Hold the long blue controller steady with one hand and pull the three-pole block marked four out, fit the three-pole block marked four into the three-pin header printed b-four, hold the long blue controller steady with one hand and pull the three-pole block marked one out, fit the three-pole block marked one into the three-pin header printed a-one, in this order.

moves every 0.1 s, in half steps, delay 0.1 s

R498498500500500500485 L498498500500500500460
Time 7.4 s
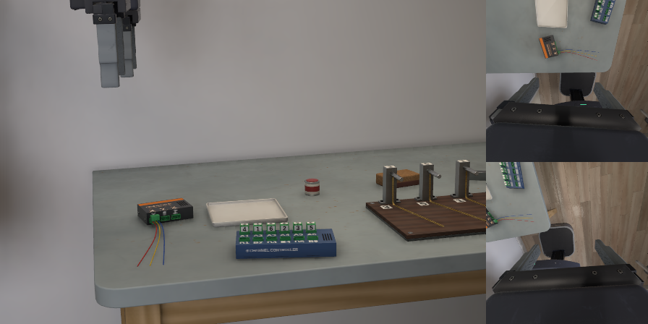C514 R458534487500600500508500400110e390463450 L451541573500600500508500400110e379463597

R502506506500500494500 L506506496500500500460
R507518516501502484500 L517518491500502500460
R514530527502504474500 L531534484
R522538533500504466500 L541542481500502500500
R526542538500504462500 L545548479500502502460
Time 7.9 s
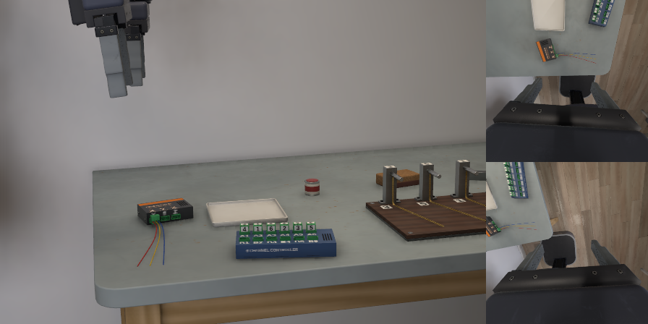C514 R461540492516599500506499400095e388462450 L457548570499600500507500400083e387464594

R526544540500504460500 L548550477500504502460
R524542540502504460500 L548550477500504500460
R524542540502504460500 L548548477500502500470
R523544544501504458500 L550548477500502500500
R525544548500504460500 L547548479
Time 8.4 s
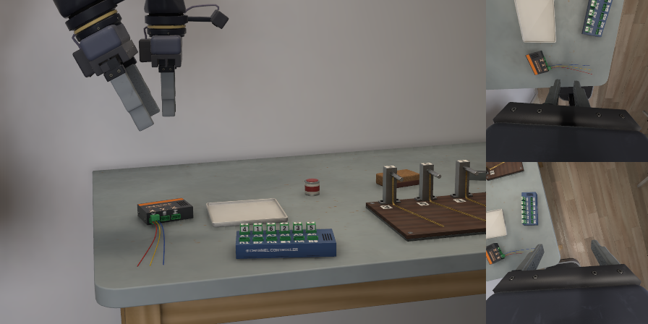C514 R468551502550587499502498400095e391462455 L470561564497600500504500400024e404470589

R529552556502504462500 L547550479500504500500
R532560564502504462500 L547550479
R533566574502502468500 L550550477500504500500
R531566578501502478500 L547548479
R533570580501502486500 L548550477498502500500
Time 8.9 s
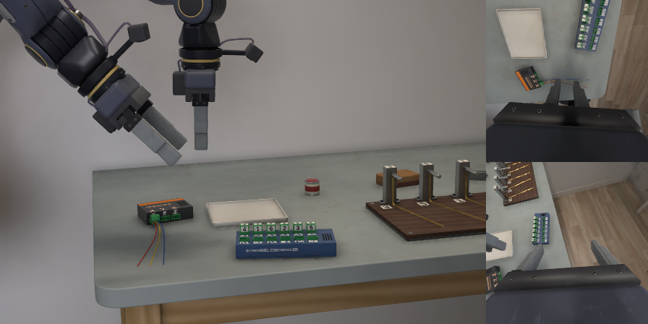C514 R476566517571570499499499400095e402464474 L482573559496600501502501400024e417478584

R533568578501500490500 L546548477498502500500
R533570578500500494500 L546552477500504500500
R531568576500500494500 L541554479500504500500
R530574572500500494500 L535558482500504500500
R526584564500500494500 L529564486
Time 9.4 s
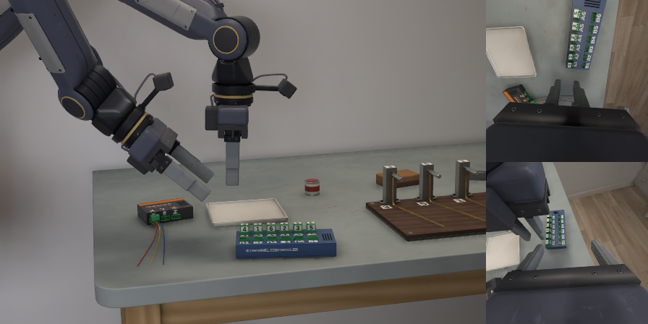C514 R485586540576565498498500400095e420482505 L495589553495600500499500400024e432494577

R519582545500500494500 L519560489500502500500
R509564523 L508544495500502500500
R502540506 L502526496500502500500
R500516500
L498500500
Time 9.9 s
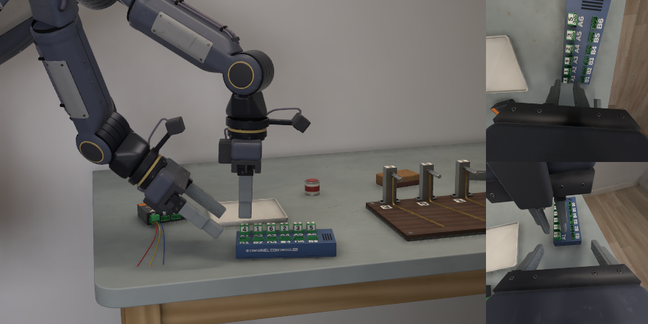C514 R488601546578563498498500400095e426494515 L498599551495600500497500400024e437501575

hold
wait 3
R498498498 L496498498
hold
hold
R500500498500502500495
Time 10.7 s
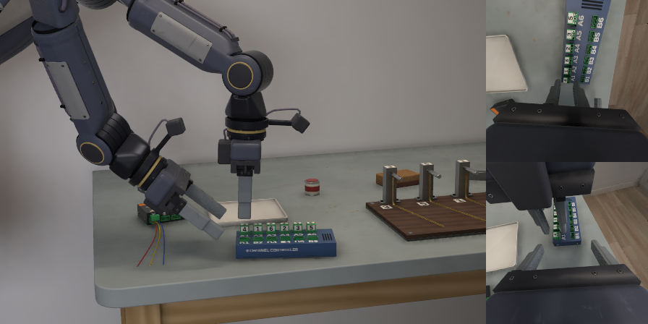C514 R488601546578563498498500400095e426494515 L497599551495600500497500400024e436501575

R510512499
R520526499500500498489
R528536498500500498500
R526536498500500500485
R520528497
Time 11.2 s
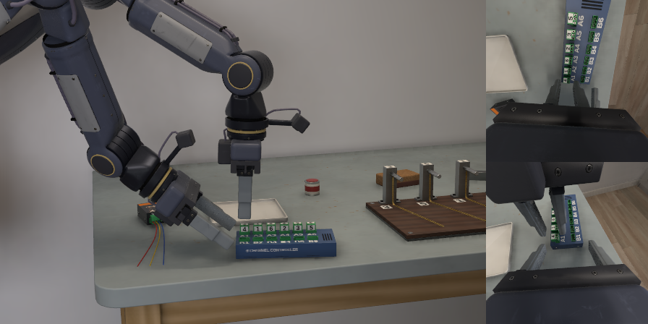C514 R494608546578563497497500400080e430501516 L497599551495600500497500400024e436501575

R512516499
R506506498
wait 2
R498498500500500500460
R498498500500500500460
R498498500500500500460
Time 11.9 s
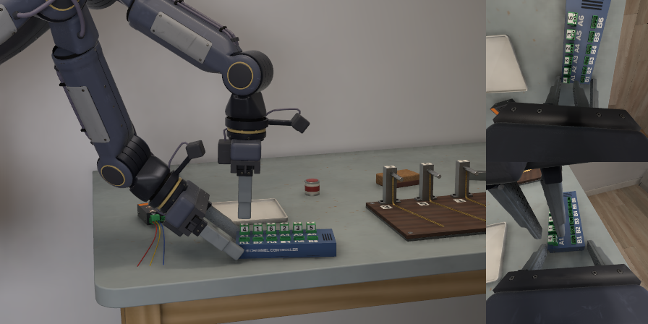C514 R496610546578563498497500400080e432503516 L497599551495600500497500400024e436501575

hold
R498498500500500500460
R498498498500500500490
R498498498500500500490
R498498498500500500490
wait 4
R498504500 L500508498
R498508500 L500518498
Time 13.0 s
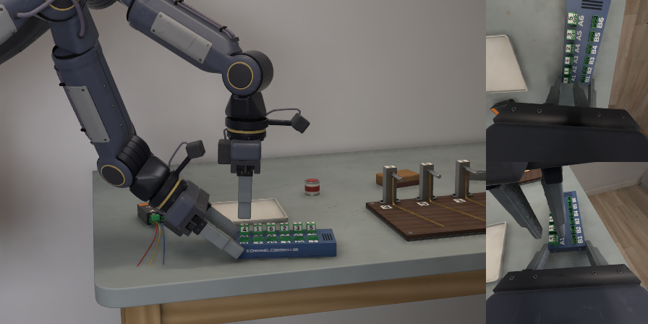C514 R496610546578563498497500400070e432503516 L497599551495600500497500400024e437501575

L500526500
L500524500500498500500
L498516500
L498510500
hold
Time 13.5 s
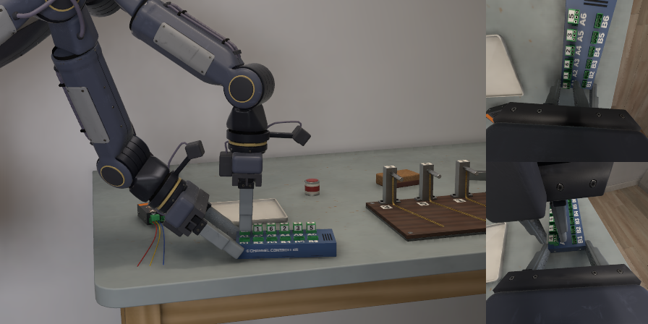C514 R496610546578562497497500400070e432504517 L498605551495600500498500400024e438504574

hold
L498498500500500500476
hold
hold
hold
L500498498
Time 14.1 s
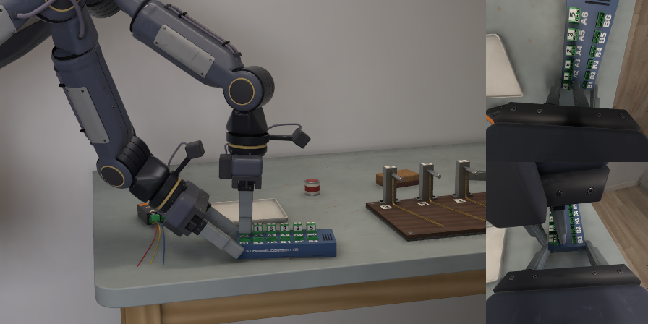C514 R496610546578562497497500400070e432504517 L498605551494600500498500400014e438505574

hold
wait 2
L498492498
L498486498
L498480498
L498472498
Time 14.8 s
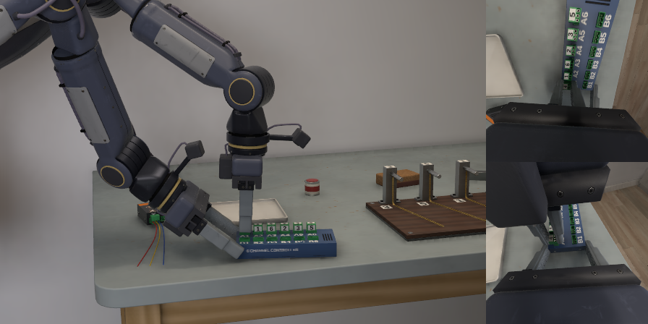C514 R496610546578562498497500400070e432504517 L498605552495600500498500400014e438504574

R496510498 L500468496
L502474496
L515484491
L529490484
L544496473
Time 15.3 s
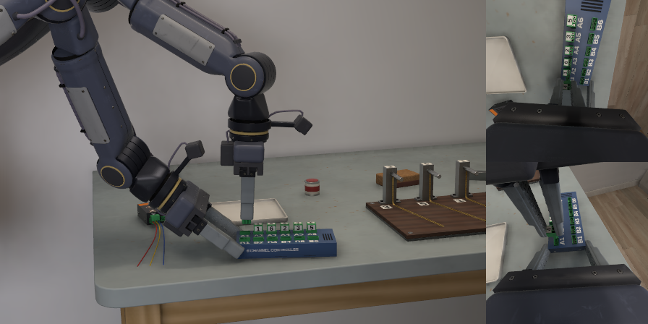C514 R496610546578562497497500400070e432504517 L500599550494600500498500400014e438504573

L552500467
L554502467
L546508475
L529514484
L513516491
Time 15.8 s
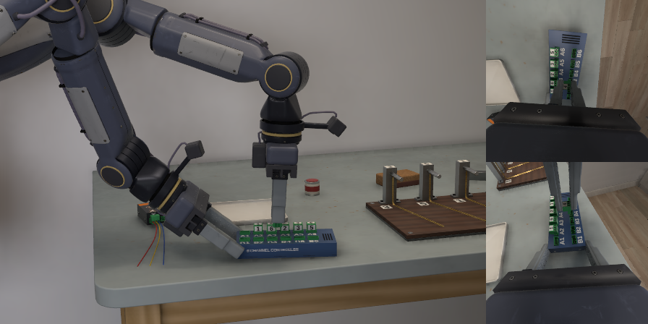C514 R496610546578562497497500400070e432504517 L512600544494600500498500400014e443518565

L504510498
L500504500
hold
hold
L498500502
L498502502
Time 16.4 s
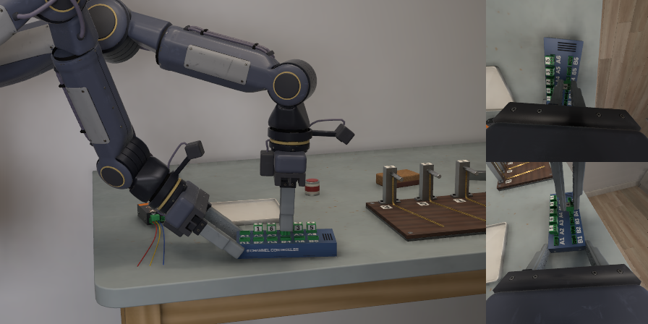C514 R496610546578562498497500400070e432504517 L514602542494600500498500400014e444523564

L498504502
L498506500
L498506500
L498506500
hold
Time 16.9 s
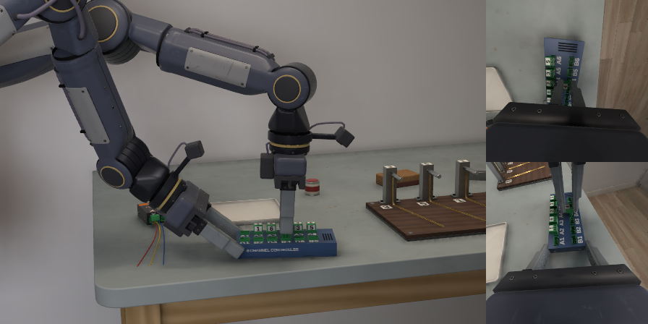C514 R496610546578562498497500400070e432504517 L514604543494600500498500400014e445523564

hold
hold
L498510500
L498518500
L498522500
L498524500
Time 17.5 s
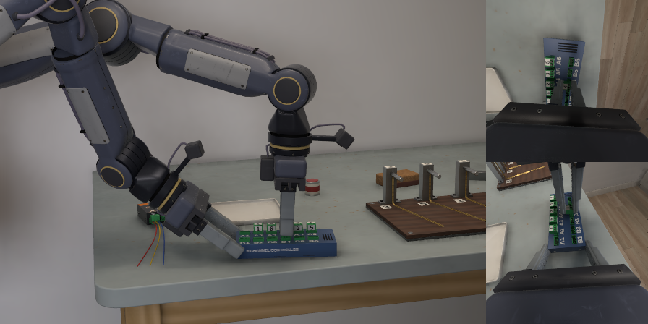C514 R496610546578562498497500400070e432504517 L514605543494600500498500400014e445524564

hold
hold
L498510500
L498502500
L498498500
L498494500
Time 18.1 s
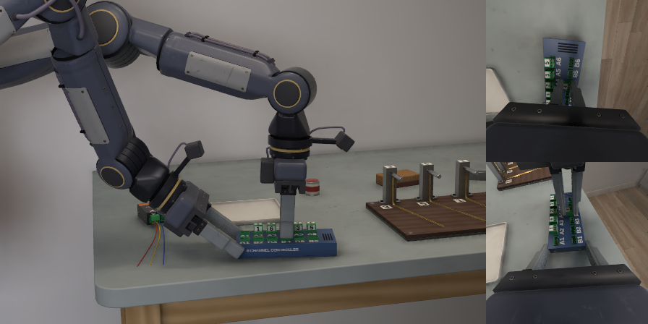C514 R496610546579562498497500400070e432504517 L514605543494600500498500400014e445524564

hold
hold
hold
L498496498500500500510
hold
hold
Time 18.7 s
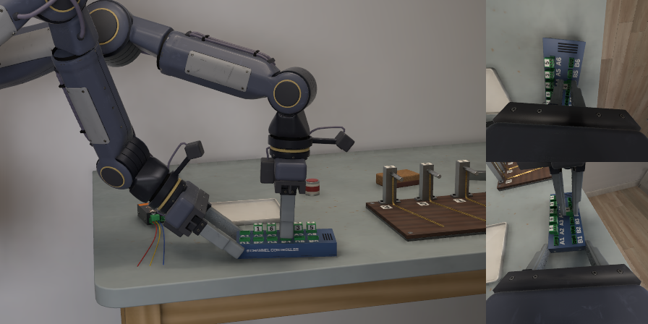C514 R496610546579562498497500400070e432504517 L514605543494600500498500400016e445524564

hold
L498498500
L498488500
L496478502
L485476509
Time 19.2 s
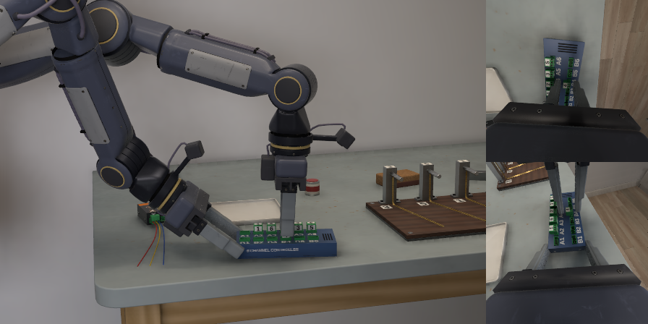C514 R496610546578562498497500400070e432504517 L514603543494600500498500400024e445523564

L473482520
L462490530
L456496535
L460502530
L471504522
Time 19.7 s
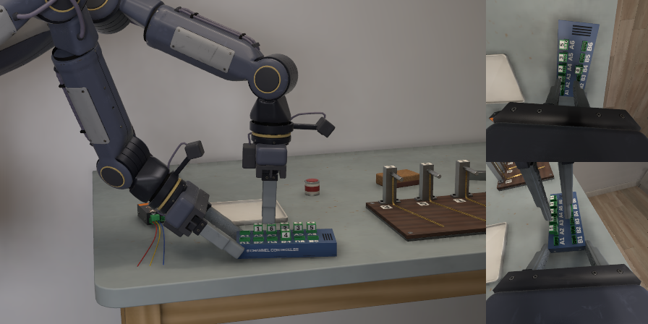C514 R496610546578562498497500400070e432504517 L505601550495600500498500400024e440509571

L483502511
hold
hold
L498510500502500498500
L498522500
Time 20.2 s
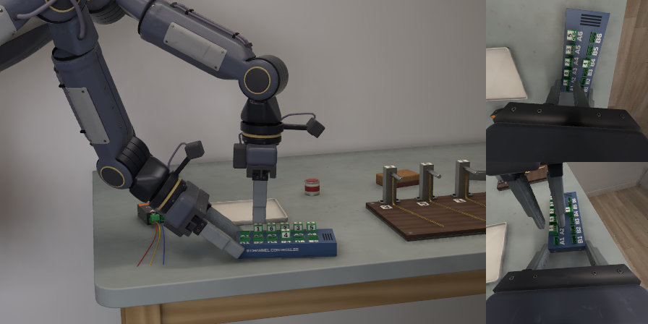C514 R496610546578562498497500400070e432504517 L503602552495600500498500400024e440507573

L498522500
L498514500
hold
hold
L498498500500500500476
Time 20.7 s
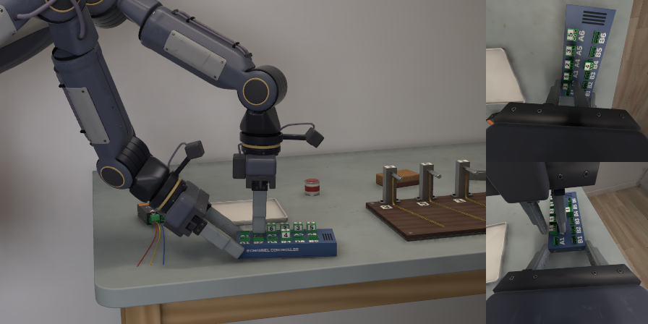C514 R496610546578562498497500400070e432504517 L503605552495600501498501400024e440509572

hold
hold
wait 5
L498494498
L498488498
L498480498
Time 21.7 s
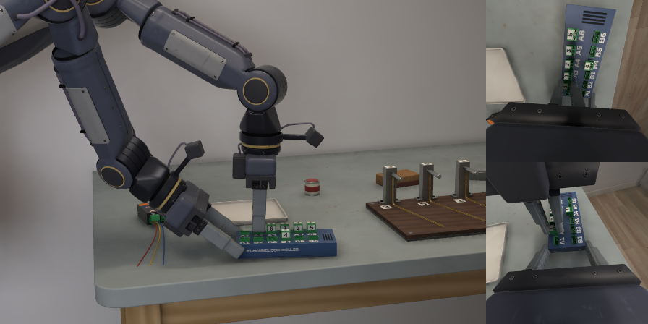C514 R496610546578562498497500400070e432504517 L503605552495600501498501400014e440509572

L498474500
L494472500
L488480499
L478496499
L472502500
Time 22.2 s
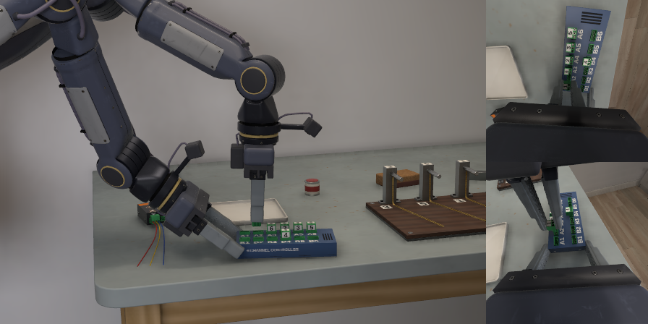C514 R496610546578562498497500400070e432504517 L502601552495600501498500400014e439505573

L476504501
L484506501
L492506500
hold
hold
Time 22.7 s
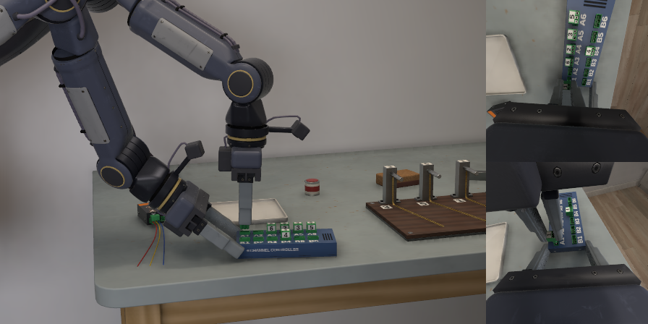C514 R496610546578562498497500400070e432504517 L498602552495600501498501400014e437502574

hold
L500500498
L500502498
L498504498
L498506500
L498506500
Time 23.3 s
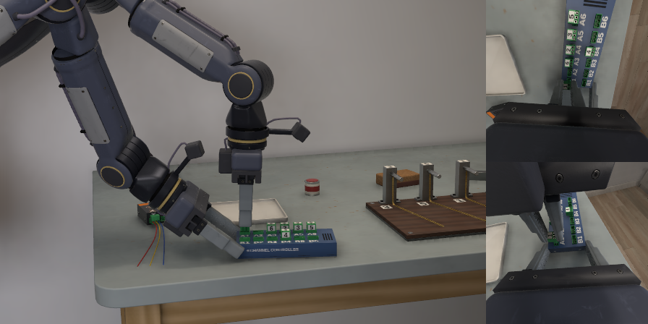C514 R496610546578562498497500400070e432504517 L498603552495600501498501400014e438503574

L498506500
hold
L498504500502500500500
hold
hold
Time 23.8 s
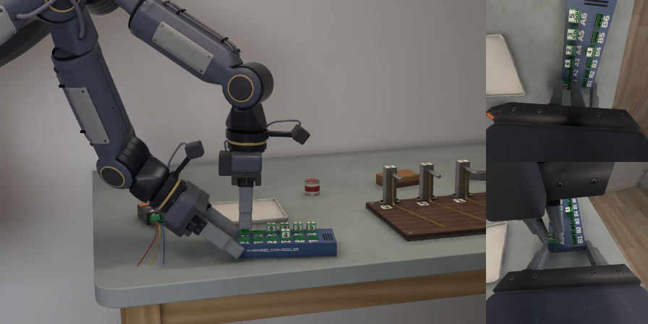C514 R496610546578562498497500400070e432504517 L498604552495600501498501400014e438503573

L498510500
L498516500
L498522500
L498524500
hold
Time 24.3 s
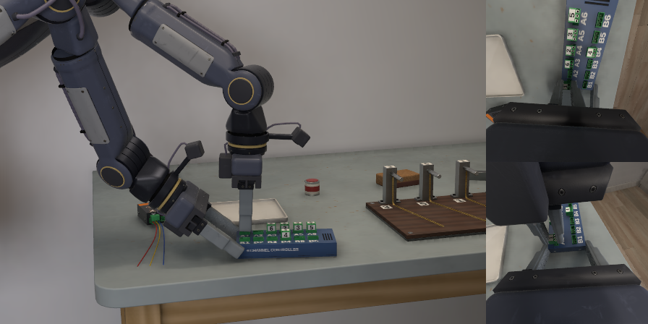C514 R496610546578562498497500400070e432504517 L498605552495600501498501400014e438504573

hold
L498510500
L498502500
L498498500
L498496500
L498494500
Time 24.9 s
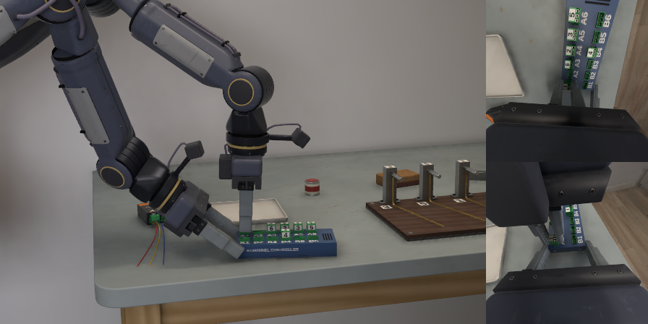C514 R496610546579562498497500400070e432504517 L498605552495600501498501400014e438504573

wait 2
R496504496 L498496498
R496500496502500502514 L498496498500500500510
R496498496
R496498498500502502500 L498498500
hold
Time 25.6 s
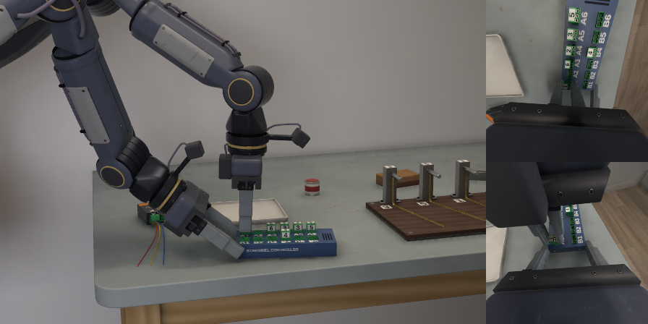C514 R496610546578562498498500400070e432503516 L498605552495600501498501400016e438504573

L498500500
hold
R498498500 L498498498
R490490499 L498484498
R480480499 L498466498500500500536
